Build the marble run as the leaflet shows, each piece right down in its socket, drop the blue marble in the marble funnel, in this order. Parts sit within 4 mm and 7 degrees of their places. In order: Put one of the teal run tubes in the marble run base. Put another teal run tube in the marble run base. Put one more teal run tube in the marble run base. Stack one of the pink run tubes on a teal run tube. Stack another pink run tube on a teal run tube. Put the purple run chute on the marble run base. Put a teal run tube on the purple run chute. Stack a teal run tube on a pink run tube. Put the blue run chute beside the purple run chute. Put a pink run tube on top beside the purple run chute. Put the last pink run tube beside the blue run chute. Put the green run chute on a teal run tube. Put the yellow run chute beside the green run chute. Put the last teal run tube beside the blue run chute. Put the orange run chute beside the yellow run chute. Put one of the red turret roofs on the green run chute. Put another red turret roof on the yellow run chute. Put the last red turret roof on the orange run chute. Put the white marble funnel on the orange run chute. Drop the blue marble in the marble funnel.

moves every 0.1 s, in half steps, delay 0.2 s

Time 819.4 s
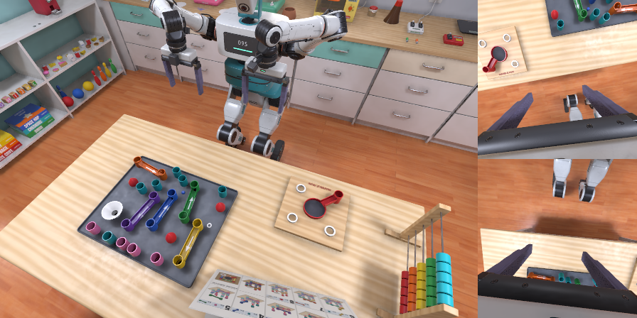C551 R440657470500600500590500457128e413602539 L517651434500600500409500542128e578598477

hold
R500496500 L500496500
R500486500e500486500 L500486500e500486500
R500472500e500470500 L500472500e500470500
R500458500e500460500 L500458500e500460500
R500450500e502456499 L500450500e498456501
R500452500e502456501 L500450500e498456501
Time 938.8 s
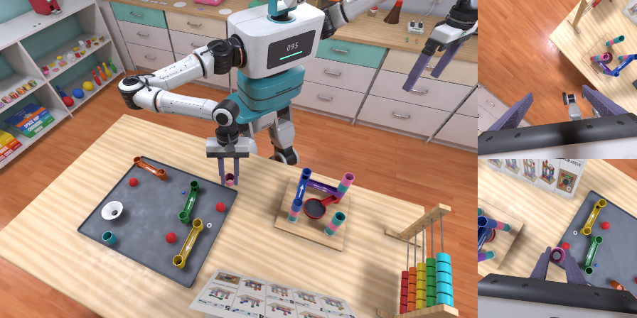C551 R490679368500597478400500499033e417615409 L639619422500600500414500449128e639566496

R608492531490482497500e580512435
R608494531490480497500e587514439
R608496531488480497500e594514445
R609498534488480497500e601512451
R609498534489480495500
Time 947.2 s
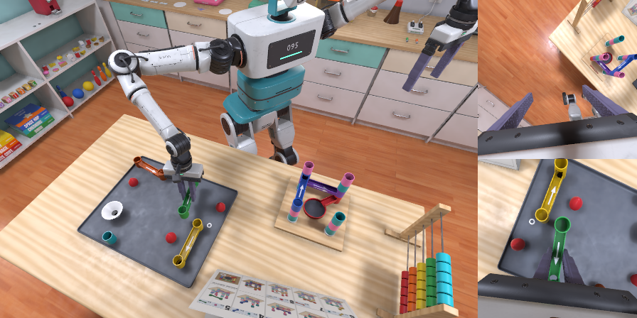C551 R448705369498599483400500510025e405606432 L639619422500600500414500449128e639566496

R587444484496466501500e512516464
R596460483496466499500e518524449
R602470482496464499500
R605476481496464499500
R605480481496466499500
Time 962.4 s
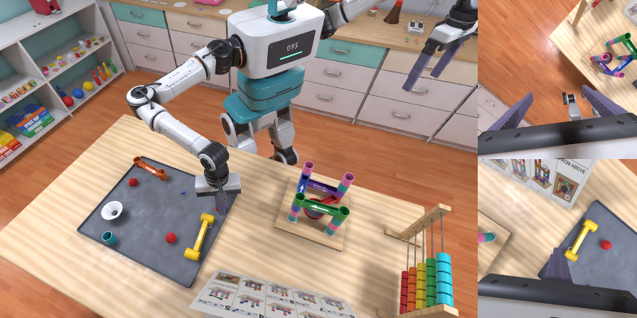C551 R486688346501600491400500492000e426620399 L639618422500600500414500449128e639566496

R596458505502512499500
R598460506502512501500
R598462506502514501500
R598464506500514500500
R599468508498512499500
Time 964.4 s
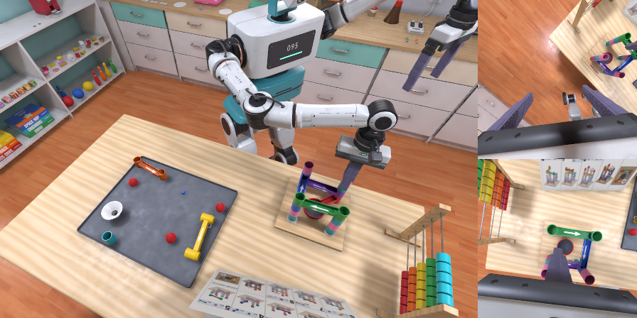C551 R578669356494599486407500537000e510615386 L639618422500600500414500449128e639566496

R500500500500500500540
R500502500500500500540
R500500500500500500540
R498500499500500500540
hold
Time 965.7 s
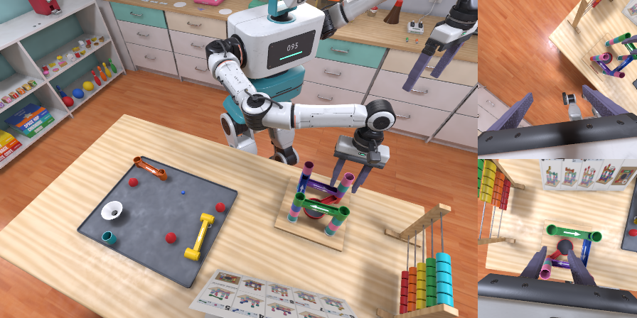C551 R576669356494599486407500536054e508615384 L640619422500600500414500449128e639566496

R397498482502486501500
R395500482502486501500
R395504484500488500500
R397508484499488502500
R398514485501486502500
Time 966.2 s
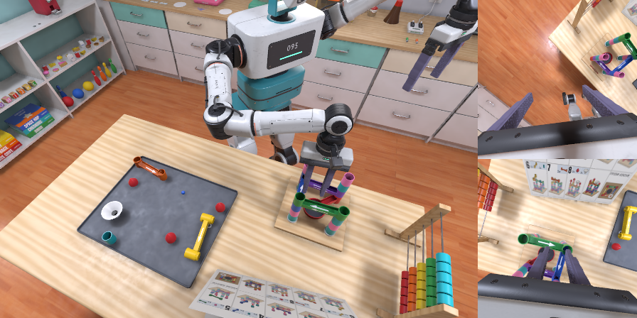C551 R550668351497599485403501525040e481618379 L639619422500600500414500449128e639566496

R400522487502486501500e404504519
R399530489502488501500e401502527
R401538492501488502500
R405542493499486502500
R405544493500486500500
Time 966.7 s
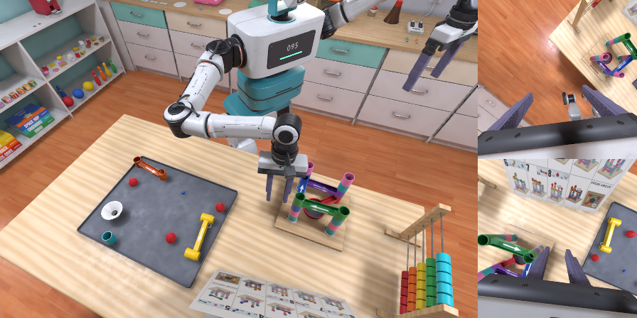C551 R519674347499599485401500511040e448620385 L639619422500600500414500449128e639566496

R404544495500486500500
R405544497500486500500
R405544497502486501500
R404544496502488501500
R404544496500488500500
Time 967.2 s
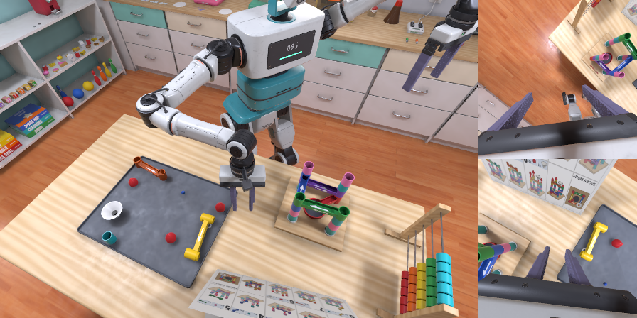C551 R493687346501599484400500498040e427620398 L639619422500600500414500449128e639566496

R405546497500486500500
R410550496500486500500
R416556496500486500500
R437554497500488500500
R457546499499492502500
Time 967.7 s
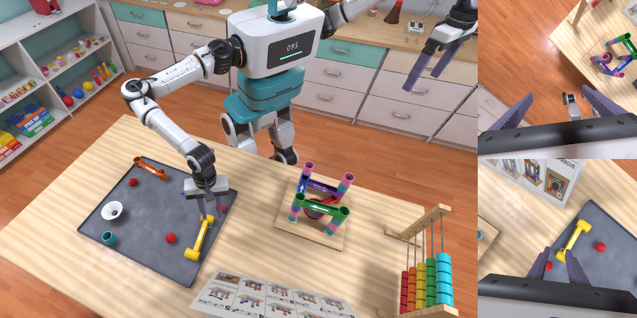C551 R467700345503599485401501485040e416617410 L639619422500600500414500449128e639566496

R480526499499496502500
R494508500
R500500500
hold
R500504500
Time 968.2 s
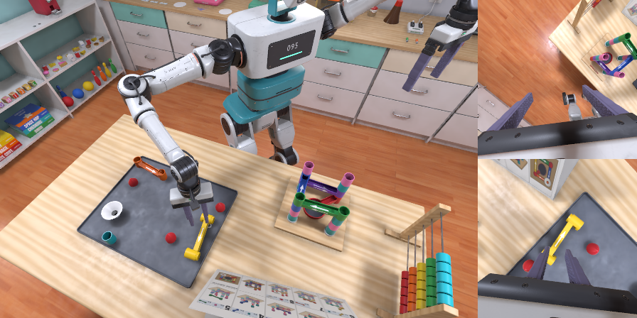C551 R459708344503599485402500479040e415617412 L639619422500600500414500449128e639566496

R498520499
R496542499
R498556499
R500560500
R500542500
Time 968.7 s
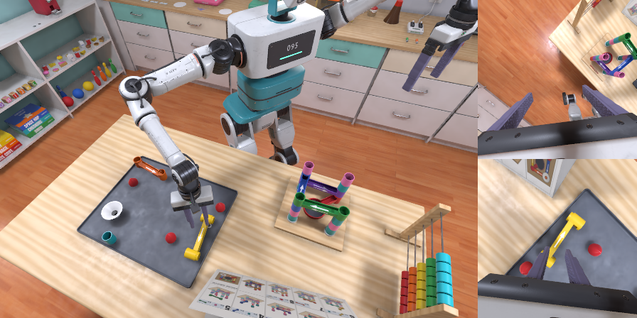C551 R459716344503599485402500479040e416619410 L639619422500600500414500449128e639566496

R500538500500500500460
R500540500
hold
hold
hold
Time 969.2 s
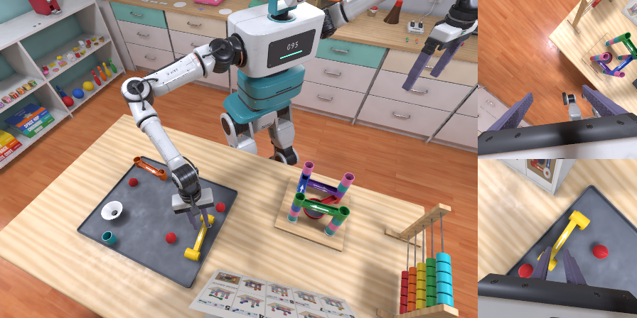C551 R462717345507599485402504479013e417619409 L640619423500600499414499449128e639566496

hold
R485536500
R485512500
R487484501
R510448501501504504500
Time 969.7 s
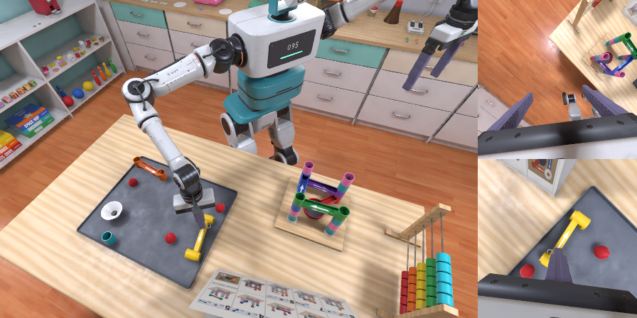C551 R460717344505599486402502479000e417619409 L640619422500600500414500449128e639566496

R541418501501508502500
R566424501502510501500
R583442500502512501500
R591452500504512501500e539510455
R596454499504512501500
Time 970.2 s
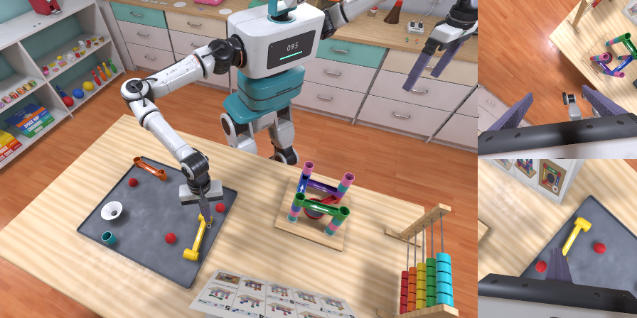C551 R472700345502599487401500487000e419619406 L639618422500600500414500449128e639566496

R598456500502514501500
R595458501502514501500
R593454501502512499500
R593454501502512499500
R595452503502514501500
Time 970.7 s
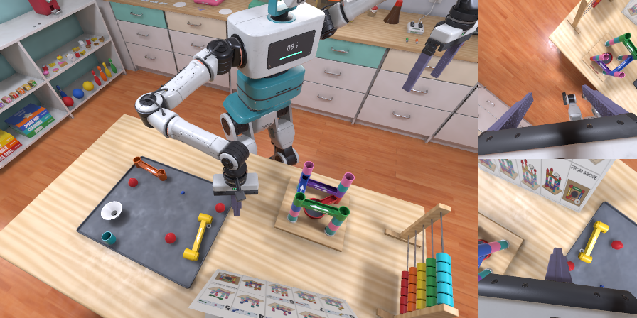C551 R498688345500599489400500499000e435622393 L639618422500600500414500449128e639566496

R595452503502514501500
R594454505500512500500e578482465
R593456509498512499500e581482470
R594460511498514499500e588486474
R598468512498514499500
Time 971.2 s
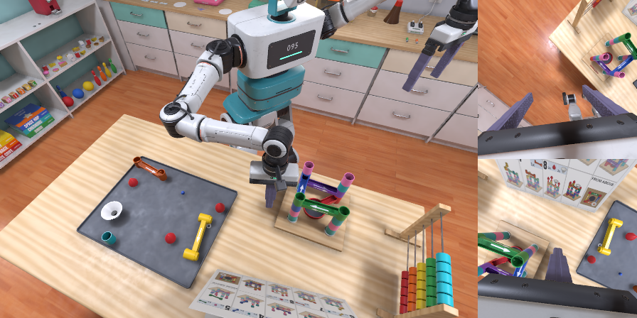C551 R521676346499600490401500510000e452620383 L639618422500600500414500449128e639566496

R601476517498514499500
R601482519498514499500
R602488522498512499500
R602492522496512501500
R602498522496514501500
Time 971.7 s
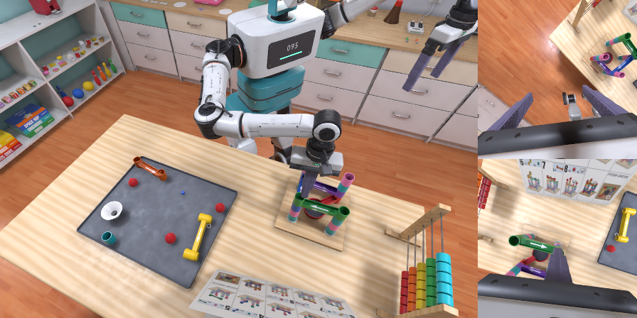C551 R552668351497599489403500525000e483616379 L639618422500600500414500449128e639566496

R600500521496514501500
R587504515496512499500
R569508513496508499500
R538506506
R512502501498502499500
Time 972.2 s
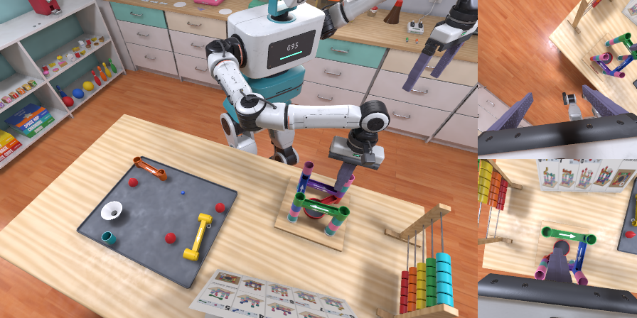C551 R575668355494599487407499535000e505614383 L640619422500600500414500449128e639566496

hold
hold
R500500500501500498540
R500500500501500498540
R500500500500500500540
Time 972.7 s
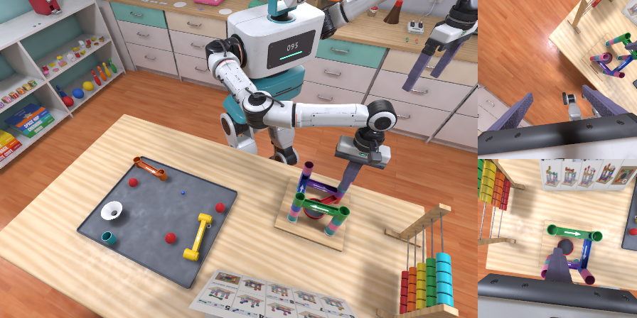C551 R578669356495599486407500537000e510614385 L639619422500600500414500449128e639566496

R500500500500500500540
R500500500500500500540
R500500500500500500533
hold
hold
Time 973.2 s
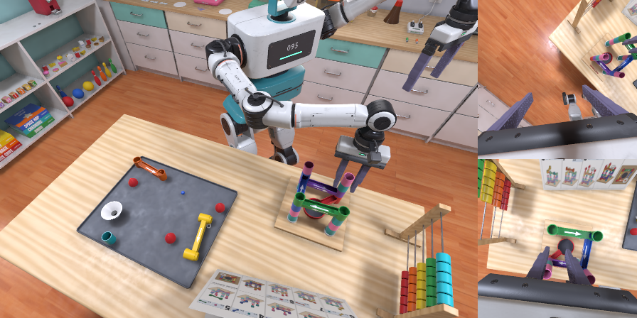C551 R578669356495599486407500537050e510614385 L639619422500600500414500449128e639566496

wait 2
R474498489500490500493
R446498477498478501500
R421502464498470501500
R408508456498466501500
R401512454498464501500
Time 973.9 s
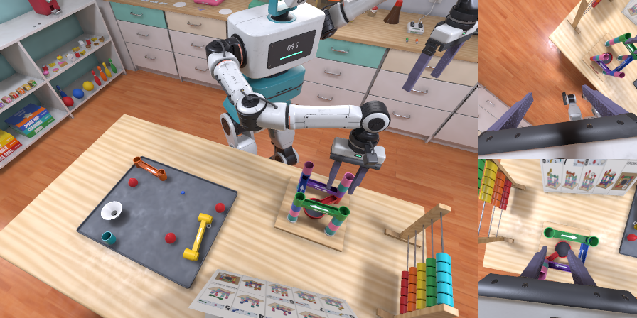C551 R572669354496599485404500529054e503615383 L640619422500600500414500449128e639566496

R401516454496462501500
R402520457496462501500
R404524457496462499500
R403526459496462499500
R401528460496464501500
